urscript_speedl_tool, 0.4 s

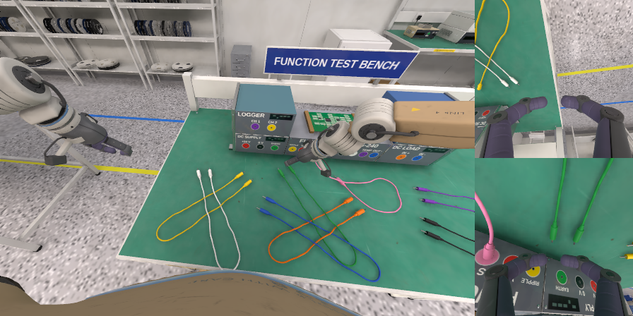R 215 481 388, -20 89 41, -90 0 -44, 18, tips 0 -18 130, 0 17 131. L -334 341 305, 6 96 29, -98 0 20, 19, tips 0 18 130, 0 -17 130. Base. Camera 1385, 0 77 64, 100 0 0

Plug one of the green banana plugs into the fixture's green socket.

speedl(in_tool([0.028, -0.001, 0.032, 0.05, -0.02, 0.07]), a=5) # right
rq_move(217) # right
set_thumb([0.000, 0.000, 0.000]) # right
set_index([0.000, 0.000, 0.000]) # right
speedl(in_tool([0.000, 0.000, 0.000, 0.00, 0.00, 0.00]), a=5) # left
rq_move(217) # left
set_thumb([0.000, 0.000, 0.000]) # left
set_index([0.000, 0.000, 0.000]) # left
set_base([0.000, 0.000, 0.000])
